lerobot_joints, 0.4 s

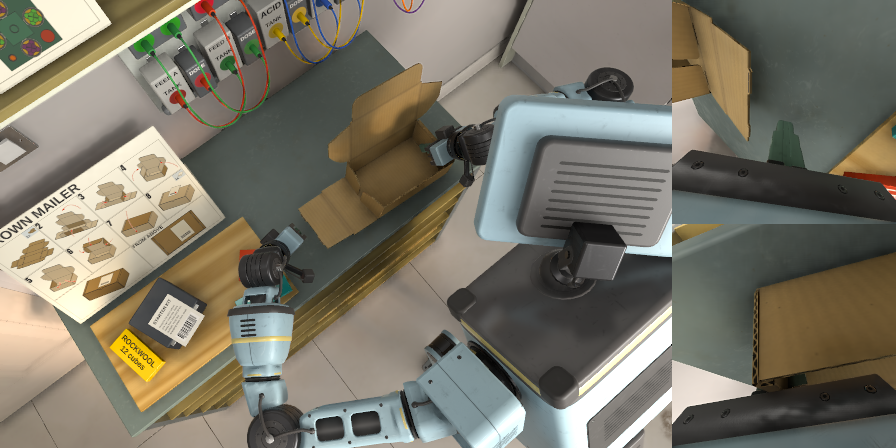R joints 108 39 -81 122 46 -83 87, 543 -116 25, 58 11 -81, 3 99 16, 9. L joints 101 67 -70 103 -81 57 -145, 564 283 34, 32 -53 -78, 3 83 -55, 0. Torso joints 323. Base. Camera 218 367 1165, 26 -15 -95, -61 -79 -4
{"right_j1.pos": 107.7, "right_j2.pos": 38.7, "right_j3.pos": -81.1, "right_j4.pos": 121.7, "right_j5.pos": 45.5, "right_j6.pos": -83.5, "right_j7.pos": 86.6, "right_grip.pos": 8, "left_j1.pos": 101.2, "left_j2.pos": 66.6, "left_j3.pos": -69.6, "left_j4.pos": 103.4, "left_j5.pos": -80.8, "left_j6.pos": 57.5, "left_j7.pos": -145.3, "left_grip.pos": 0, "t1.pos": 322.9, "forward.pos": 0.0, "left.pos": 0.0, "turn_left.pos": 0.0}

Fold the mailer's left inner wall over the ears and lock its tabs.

{"right_j1.pos": 108.1, "right_j2.pos": 37.6, "right_j3.pos": -82.1, "right_j4.pos": 121.3, "right_j5.pos": 44.6, "right_j6.pos": -85.0, "right_j7.pos": 86.6, "right_grip.pos": 0, "left_j1.pos": 101.1, "left_j2.pos": 64.4, "left_j3.pos": -71.6, "left_j4.pos": 106.7, "left_j5.pos": -82.6, "left_j6.pos": 51.6, "left_j7.pos": -139.4, "left_grip.pos": 0, "t1.pos": 323.5, "forward.pos": 0.0, "left.pos": 0.1, "turn_left.pos": 0.0}
